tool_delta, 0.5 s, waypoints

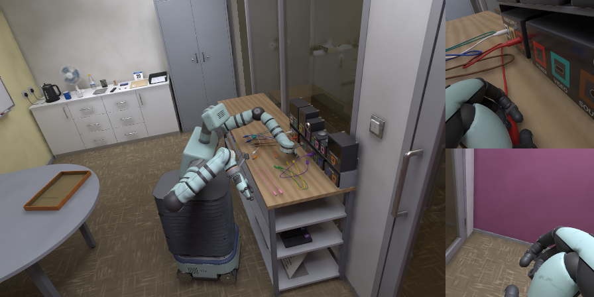R 26 770 929, 53 85 -2, -3 0 -100, 15, tips 14 20 90, 14 59 92, 6 36 62. L 358 1012 1584, 52 85 9, 17 0 -99, 4, tips 15 -27 91, 15 -52 92, 5 -36 64. Base. Camera 1013, -7 49 87, 99 13 0

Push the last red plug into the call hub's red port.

R500500500500500500500t500499500i500500500m500500500 L527501464500499500499t500500500i500500500m500500500 B500500500
